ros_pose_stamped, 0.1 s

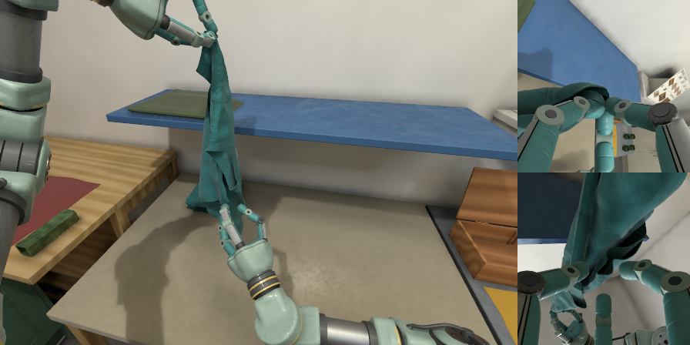R 501 188 252, 70 63 35, -67 74 0, 36, tips 0 -26 147, 23 13 146, -23 13 146. L 560 229 599, 75 -52 -41, 34 -24 91, 0, tips 0 10 144, 5 -5 142, -5 -2 141. Base. Head 14 32. Camera 113 25 619, 82 21 -53, 25 -97 0
right_pose: {position: {x: 0.5009, y: 0.1882, z: 0.2515}, orientation: {x: -0.205, y: 0.534, z: 0.294, w: 0.766}}
right_gripper: {position: 0.0362}
right_thumb: {thumb_x: 0.0000, thumb_y: -0.0259, thumb_z: 0.1468}
right_index: {index_x: 0.0226, index_y: 0.0132, index_z: 0.1465}
right_middle: {middle_x: -0.0228, middle_y: 0.0128, middle_z: 0.1464}
left_pose: {position: {x: 0.5604, y: 0.2289, z: 0.5993}, orientation: {x: 0.746, y: 0.389, z: 0.250, w: 0.480}}
left_gripper: {position: 0.0000}
left_thumb: {thumb_x: 0.0000, thumb_y: 0.0101, thumb_z: 0.1440}
left_index: {index_x: 0.0050, index_y: -0.0048, index_z: 0.1422}
left_middle: {middle_x: -0.0048, middle_y: -0.0017, middle_z: 0.1413}
base: {forward: 0.0000, left: 0.0000, turn_left: 0.000}
head: {pan: 0.251, tilt: 0.551}

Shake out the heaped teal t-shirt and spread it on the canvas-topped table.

right_pose: {position: {x: 0.5070, y: 0.1931, z: 0.2519}, orientation: {x: -0.219, y: 0.529, z: 0.313, w: 0.758}}
right_gripper: {position: 0.0367}
right_thumb: {thumb_x: 0.0000, thumb_y: -0.0262, thumb_z: 0.1469}
right_index: {index_x: 0.0229, index_y: 0.0134, index_z: 0.1466}
right_middle: {middle_x: -0.0232, middle_y: 0.0130, middle_z: 0.1465}
left_pose: {position: {x: 0.5602, y: 0.2290, z: 0.5994}, orientation: {x: 0.746, y: 0.389, z: 0.250, w: 0.480}}
left_gripper: {position: 0.0139}
left_thumb: {thumb_x: 0.0000, thumb_y: -0.0093, thumb_z: 0.1316}
left_index: {index_x: -0.0163, index_y: 0.0090, index_z: 0.1244}
left_middle: {middle_x: 0.0154, middle_y: 0.0090, middle_z: 0.1248}
